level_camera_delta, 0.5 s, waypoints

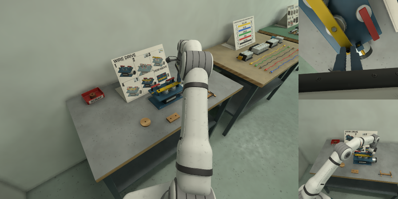R 198 554 780, 0 100 1, -12 0 99, 9. Base. Camera 696, 0 69 73, 100 0 0

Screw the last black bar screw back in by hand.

R499501501500633501492
